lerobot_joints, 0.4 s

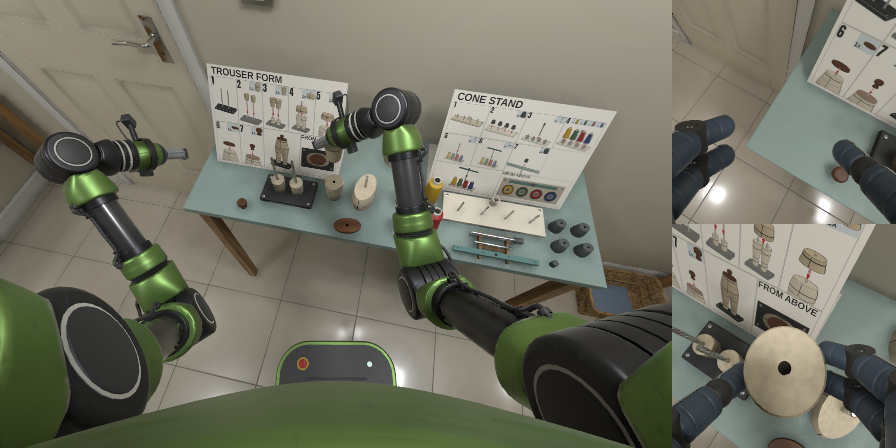R joints -14 22 105 46 -96 84, 635 12 1012, 54 24 -80, 42 -91 1, 44, tips 0 -31 145, 12 31 146, -12 30 146. L joints 35 15 115 52 -104 81, 574 424 1007, 58 14 -80, 24 -97 1, 69, tips 0 44 145, 12 -43 147, -12 -42 146. Torso joints 609. Base. Camera 98 4 1595, 46 0 -89, 1 -100 0
{"right_j1.pos": -13.7, "right_j2.pos": 22.2, "right_j3.pos": 104.7, "right_j4.pos": 45.9, "right_j5.pos": -96.4, "right_j6.pos": 83.5, "right_grip.pos": 35, "right_thumb_x.pos": 0.0, "right_thumb_y.pos": -30.6, "right_thumb_z.pos": 144.7, "right_index_x.pos": 11.5, "right_index_y.pos": 31.1, "right_index_z.pos": 146.3, "right_middle_x.pos": -11.5, "right_middle_y.pos": 30.3, "right_middle_z.pos": 146.2, "left_j1.pos": 34.8, "left_j2.pos": 14.8, "left_j3.pos": 115.1, "left_j4.pos": 52.2, "left_j5.pos": -104.0, "left_j6.pos": 81.1, "left_grip.pos": 55, "left_thumb_x.pos": 0.0, "left_thumb_y.pos": 43.7, "left_thumb_z.pos": 145.3, "left_index_x.pos": 11.5, "left_index_y.pos": -42.5, "left_index_z.pos": 146.7, "left_middle_x.pos": -11.5, "left_middle_y.pos": -42.5, "left_middle_z.pos": 146.4, "t1.pos": 608.9, "forward.pos": 0.0, "left.pos": 0.0, "turn_left.pos": 0.0}

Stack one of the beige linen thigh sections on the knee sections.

{"right_j1.pos": -13.5, "right_j2.pos": 22.2, "right_j3.pos": 104.7, "right_j4.pos": 46.0, "right_j5.pos": -96.5, "right_j6.pos": 83.4, "right_grip.pos": 23, "right_thumb_x.pos": 0.0, "right_thumb_y.pos": -20.7, "right_thumb_z.pos": 142.4, "right_index_x.pos": 11.5, "right_index_y.pos": 21.3, "right_index_z.pos": 144.4, "right_middle_x.pos": -11.5, "right_middle_y.pos": 21.2, "right_middle_z.pos": 144.4, "left_j1.pos": 34.6, "left_j2.pos": 14.8, "left_j3.pos": 115.2, "left_j4.pos": 52.1, "left_j5.pos": -103.9, "left_j6.pos": 81.2, "left_grip.pos": 55, "left_thumb_x.pos": 0.0, "left_thumb_y.pos": 44.0, "left_thumb_z.pos": 145.3, "left_index_x.pos": 11.5, "left_index_y.pos": -43.0, "left_index_z.pos": 146.7, "left_middle_x.pos": -11.5, "left_middle_y.pos": -43.0, "left_middle_z.pos": 146.4, "t1.pos": 608.9, "forward.pos": -1.8, "left.pos": 43.5, "turn_left.pos": 0.8}
